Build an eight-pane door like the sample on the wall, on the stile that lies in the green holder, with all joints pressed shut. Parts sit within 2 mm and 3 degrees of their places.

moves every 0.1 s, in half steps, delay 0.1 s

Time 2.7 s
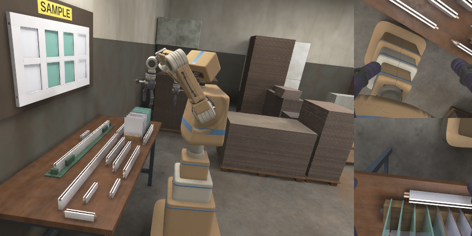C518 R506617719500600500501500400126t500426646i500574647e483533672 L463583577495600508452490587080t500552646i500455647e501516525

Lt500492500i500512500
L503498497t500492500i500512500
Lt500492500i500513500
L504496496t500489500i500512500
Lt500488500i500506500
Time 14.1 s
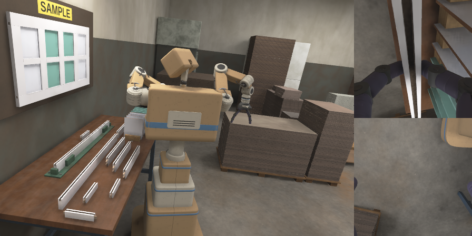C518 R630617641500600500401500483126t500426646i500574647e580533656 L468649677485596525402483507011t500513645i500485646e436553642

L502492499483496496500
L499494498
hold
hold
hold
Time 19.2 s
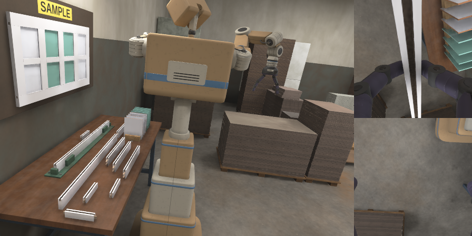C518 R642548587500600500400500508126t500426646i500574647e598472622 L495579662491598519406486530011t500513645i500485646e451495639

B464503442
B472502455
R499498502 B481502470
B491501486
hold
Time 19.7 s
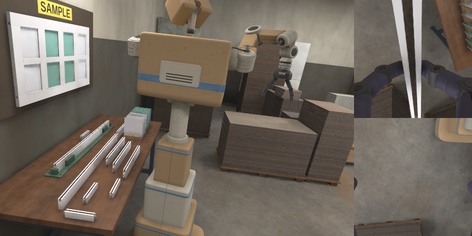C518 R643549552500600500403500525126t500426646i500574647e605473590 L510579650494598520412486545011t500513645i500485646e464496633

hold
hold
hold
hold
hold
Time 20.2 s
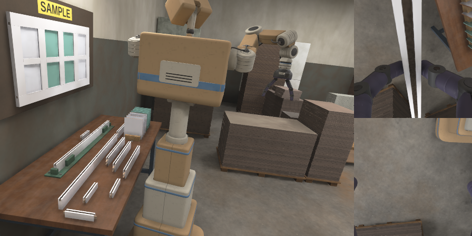C518 R643548552500600500403500525126t500426646i500574647e606472588 L510579650494598520412486545011t500513645i500485646e464496633

hold
hold
L488500489497500501500e494496501
L474502478494498501500e487486501
L454508462489496502500e469476503
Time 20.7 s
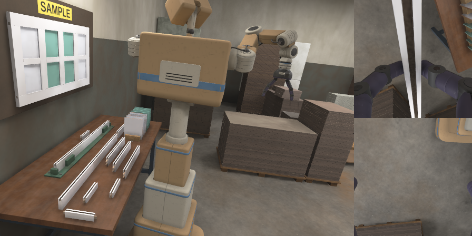C518 R643548552500600500403500525126t500426646i500574647e606472588 L509579649494598518412486545011t500513645i500485646e464495633

L432514447486496503500e457468503
L415520433481496504500e450460500
L402524424475494505500e442470500
L398526419474492507500e433498506
L398526419474492507500e428516507
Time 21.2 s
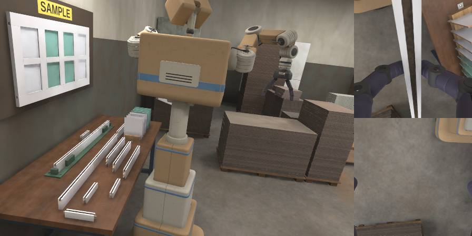C518 R643548552500600500403500525126t500426646i500574647e606472588 L489585633490599503410490543011t500513645i500485646e452487633

L396528418474492507500e422526505
L399528418475494505500e418536500
L399528418475494505500
L400528419474494507500
L399528418474492507500
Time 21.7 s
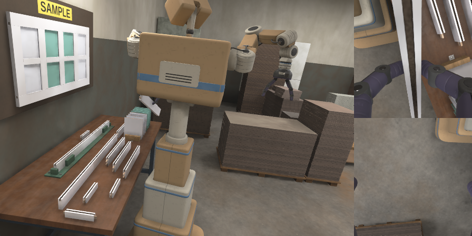C518 R643548552500600500403500525126t500426646i500574647e606473588 L463593612486597480408495539011t500513645i500485646e431494634

L400526419474492507500
L402524417474492507500t500472485i500546466
L401524414471494507500
L402524413471494507500e422544455
L405524415471492507500e427544451
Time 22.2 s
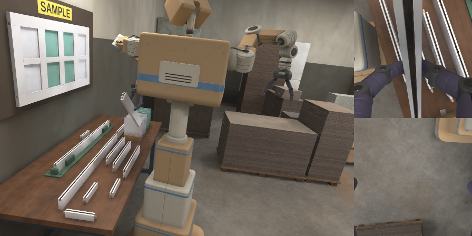C518 R642548552500600500403500525126t500426646i500574647e606473588 L437600590483589457406499534011t500513645i500486646e409505627

L403522411471492507500
L406522410471492507500e436536440
L408518411471492507500e448536441
L407518409470492509500e456532444
L410518408470492509500e466528451
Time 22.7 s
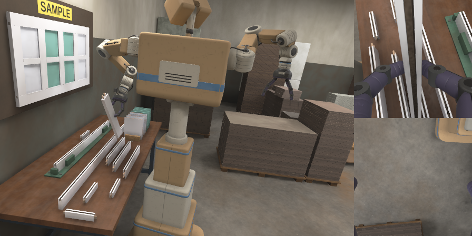C518 R642548552500600500403500525126t500426646i500574647e606472588 L413606567483573434404502526011t500513645i500486646e391515611

L409518405468492508500e476534457
L410518408468492508500e482536462
L407518406468492508500e491544467
L410516411471494507500e500546476
L407516413473494508500e506552480
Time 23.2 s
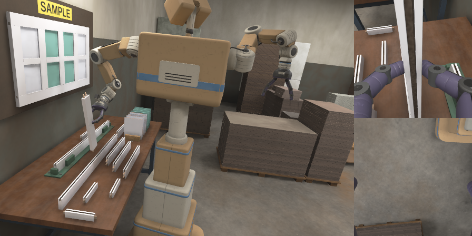C518 R642548552500600500403500525126t500426646i500574647e606472588 L388611542485550415402502518011t500513645i500486646e384524600

L409510431478494507500e506552477
L411506450485496504500
L410500473491498503500
L412496491
L421496500499502502500
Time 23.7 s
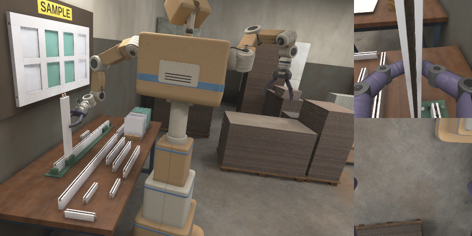C518 R642548552500600500403500525126t500426646i500574647e606473589 L364613529488534407401501513011t500513645i500486646e386536595

L438502502e510532485
L464512503
L487518498
L498514499
L501504498
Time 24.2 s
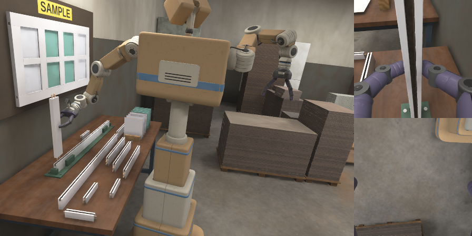C518 R642548552500600500403500525126t500426646i500574647e606473589 L353616529487534407401500514011t500513645i500486646e389544592

hold
hold
hold
hold
L504496498
L505496496
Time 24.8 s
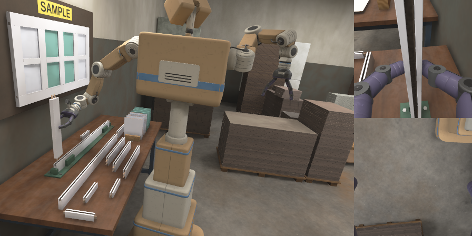C518 R642548552500600500403500525126t500426646i500574647e606473589 L353617529487534407401500514011t500513645i500486646e390545592

hold
hold
hold
L499500497497500501500
L498504499493502500500
L500504500
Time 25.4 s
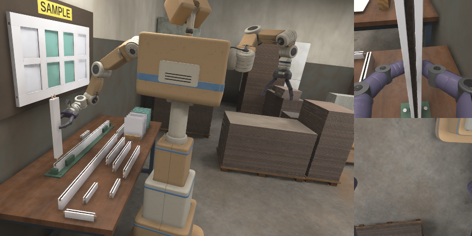C518 R642548552500600500403500525126t500426646i500574647e606473589 L353617529487534407401500514011t500513645i500486646e390546592

hold
hold
L502502497
L501506498
L501508498
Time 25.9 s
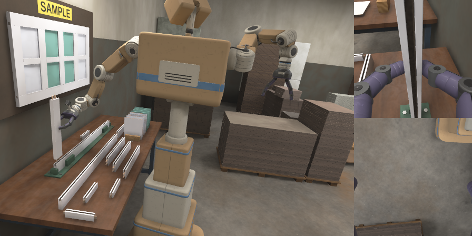C518 R642548552500600500403500525126t500426646i500574647e606473589 L353618529486531406401501515011t500513645i500486646e393550591

L501508498
L502508497
L502510497
L502510497
hold
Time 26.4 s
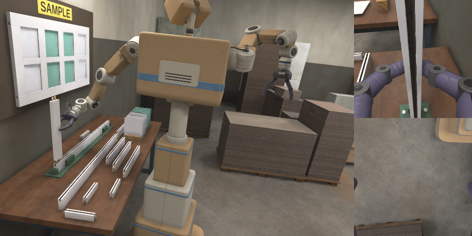C518 R642548552500600500403500525126t500426646i500574647e605472589 L353620529486531406401500515011t500513645i500486646e397554590

L501510498
hold
hold
L502502497
L504494498
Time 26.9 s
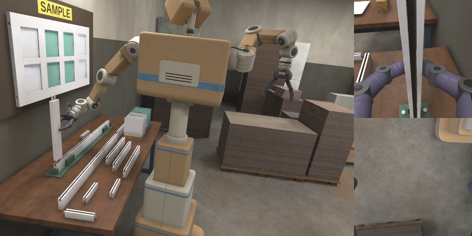C518 R643548552500600500403500525126t500426646i500574647e606472589 L353620529485530406401500515011t500514645i500486646e397555589

L501486498
L499480497
L501486498
L504498498
hold
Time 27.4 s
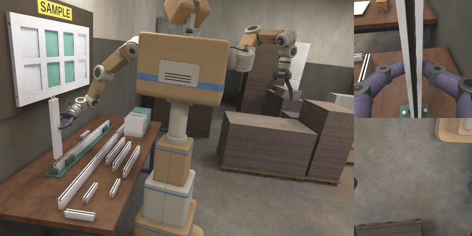C518 R642548552500600500403500525126t500426646i500574647e605472589 L353618529486531406401501515011t500514645i500486646e393550591

hold
hold
hold
hold
L502498497
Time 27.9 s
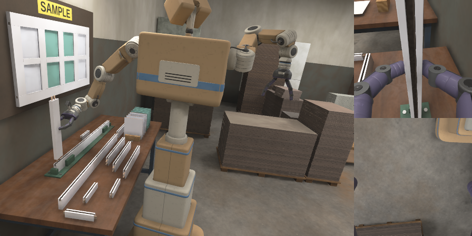C518 R642548552500600500403500525126t500426646i500574647e605473589 L353619529486531406401501515011t500514645i500486646e394551591

L501500496497500501500
L501500496
hold
hold
L502496497
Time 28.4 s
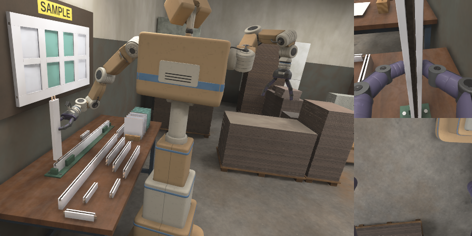C518 R642548552500600500403500525126t500426646i500574647e606473589 L353619529486530406401501515011t500514645i500486646e396553590

hold
L501498496
hold
L502502497
L504506498
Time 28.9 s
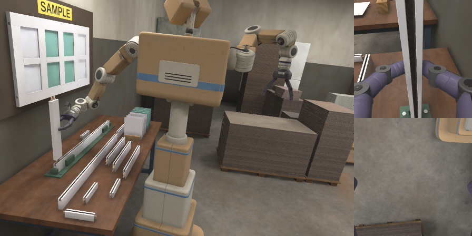C518 R642548552500600500403500525126t500426646i500574647e606473589 L353619528486530406401501515011t500514645i500486646e396553590

L501510498
L501510498
L501506498
L502500497
hold
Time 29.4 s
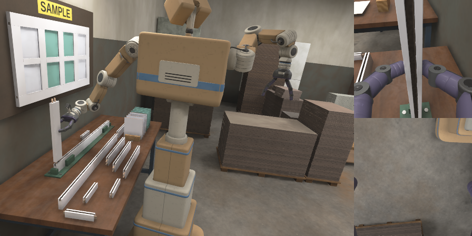C518 R642548552500600500403500525126t500426646i500574647e606473589 L353622529486530406401501515011t500514645i500486646e399558588

hold
L501502498
L501506498
L501510498
L501508498499500502500
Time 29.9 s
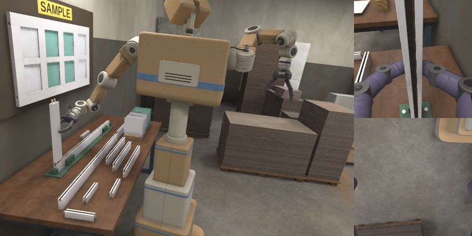C518 R642548552500600500403500525126t500426646i500574647e605473589 L353623529486530406401501515011t500514645i500486646e400559587

L503508499e518522481
L503508499e515520481
hold
hold
L501504498
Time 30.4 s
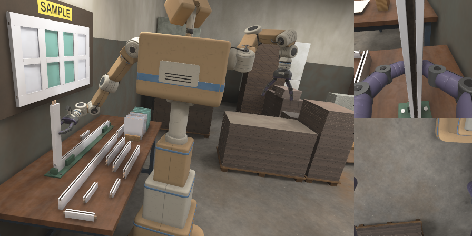C518 R642548552500600500403500525126t500426646i500574647e605473589 L353625529485529405401500515011t500514645i500486646e404564583

hold
hold
L499498497500500500500t500471483i500544467
hold
hold
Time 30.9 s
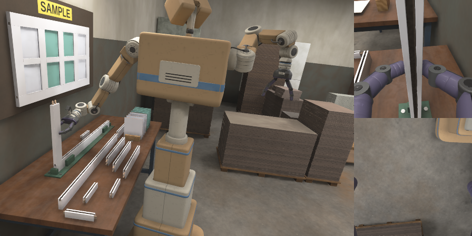C518 R642548552500600500403500525126t500426646i500574647e605473589 L353625529485529405401500515011t500514645i500486646e404564583

hold
hold
L501496498
hold
hold
hold
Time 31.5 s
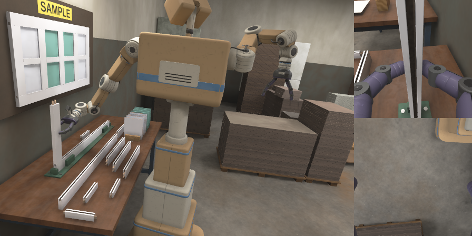C518 R642548552500600500403500525126t500426646i500574647e605473589 L353625529485529405401500515011t500514645i500486646e403563583

hold
L502498497t500483492i500528485
Lt500498499i500503499
Lt500502500i500498500
Lt500504500i500496500
Lt500508500i500493500
Lt500509500i500492500
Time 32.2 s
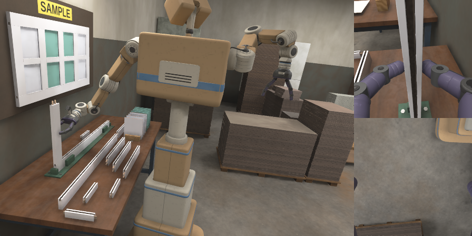C518 R642548552500600500403500525126t500426646i500574647e605473589 L353625529485529405401500515018t500517645i500483646e403564583

Lt500506500i500494500
hold
L502500504
L503502514506498499500t500500501
L503504531511498498500
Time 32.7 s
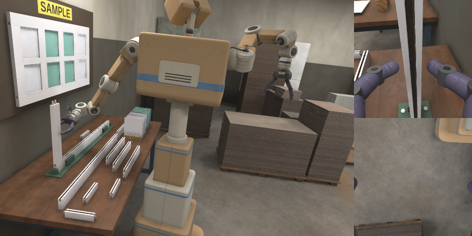C518 R642548552500600500403500525126t500426646i500574647e605473589 L353625529486529405401500515032t500525645i500476646e404564583

L506502552515496496500
L513500559515494496500
L523498549513494494500
L539502528509494494500
L561504510506492492500e484472528
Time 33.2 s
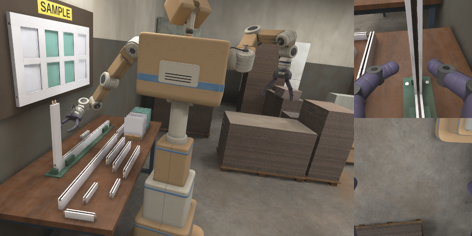C518 R642548552500600500403500524126t500426646i500574647e605473589 L357627542491541409401503511032t500525646i500476646e402560590

L575510507508492488500t500495500i500504501e458444530
L575522524519494486500e439422522
L566532542531494487500t500499500i500501500e442426507
L556538552538492487500t500493498i500510497e452440492
L543534548536492490500t500499500i500502500e464456485
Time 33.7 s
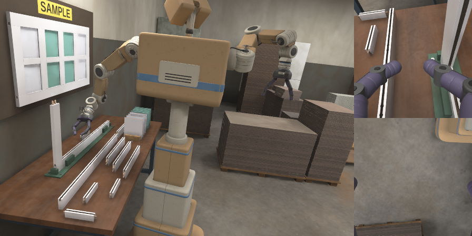C518 R642548552500600500403500525126t500426646i500574647e605473588 L374633549500556417401511507026t500521646i500479647e392546595

L527522532526494493500i500501500
L516512516517496497500
L507504504
Lt500501500
hold
